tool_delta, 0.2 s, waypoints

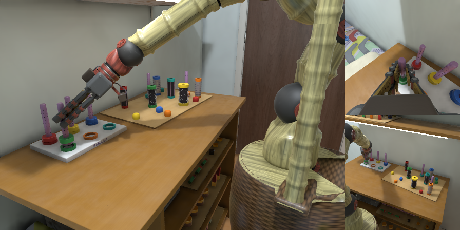R -328 270 699, -73 65 -22, -29 0 96, 16. Camera 390, 0 36 93, 100 1 0

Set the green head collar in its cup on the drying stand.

R490500507500500500491
